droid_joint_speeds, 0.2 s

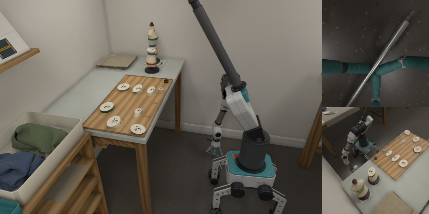R joints 17 50 -54 58 -121 15 -16, 197 -440 3, 1 -1 -100, -90 -44 0, 5, tips 0 -15 165, 6 3 165, -3 3 166. Torso joints 28. Base. Camera 384 1278 1652, 14 -83 -55, -99 -15 -3

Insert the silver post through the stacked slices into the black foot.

[-0.39, 0.20, 0.52, 0.68, -0.86, 0.38, 0.76, 1.00, 0.000, 0.000, 0.000, 0.000, 0.000, 0.000, 0.000, 0.000, 0.000, 0.000, 0.000, 0.000, 0.00]
